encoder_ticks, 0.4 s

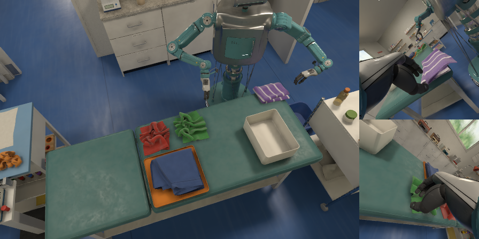R joints 40 53 -58 126 17 -72 64, 464 -211 846, 10 1 -99, 99 6 10, 27, tips 15 26 124, 21 68 125, 4 68 125. L joints -28 43 35 76 -62 90 71, 233 466 782, 21 -40 -89, -42 79 -45, 34, tips 15 -22 124, 21 -71 126, 4 -71 126. Torso joints 291. Base. Camera 1573 -169 2253, -53 -13 -84, -13 99 -7
2502,2655,1393,3480,2240,1233,2772,27,15,26,124,21,68,125,4,68,125,1735,2537,2449,2917,1339,3075,2856,34,15,-22,124,21,-71,126,4,-71,126,291,0,0,2048

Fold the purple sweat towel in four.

2502,2655,1393,3480,2241,1233,2772,27,15,26,124,21,68,125,4,68,125,1928,2516,2308,2642,1376,3216,2693,35,15,-22,124,21,-71,126,4,-71,126,291,0,0,2048
